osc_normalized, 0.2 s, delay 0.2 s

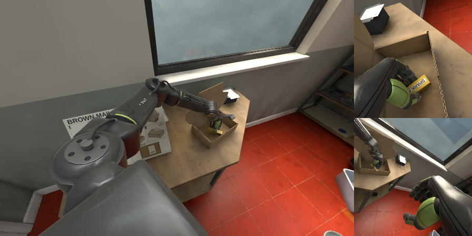R 436 -200 425, 13 11 -99, 74 65 17, 37, tips 15 21 124, 21 73 125, 4 73 125, -12 74 122, -28 76 109. L 597 238 26, -14 -21 -97, -97 -18 18, 22, tips 15 -28 124, 21 -66 125, 4 -64 125, -13 -61 122, -28 -61 109. Base. Head 46 46. Camera 79 57 645, 48 50 -72, 72 -70 0

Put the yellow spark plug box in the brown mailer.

[0.000, 0.000, 0.000, 0.000, 0.000, 0.000, 0.21, 0.000, 0.000, 0.000, 0.000, 0.000, 0.000, 0.000, 0.000, 0.000, 0.000, 0.000, 0.000, 0.000, 0.000, 0.000, 0.000, 0.000, 0.000, 0.000, 0.000, 0.000, 0.22, 0.000, 0.014, 0.002, 0.000, 0.004, 0.000, 0.000, -0.010, 0.000, 0.000, -0.022, 0.000, 0.000, -0.030, 0.000, 0.000, 0.000, 0.000, 0.000, 0.000]
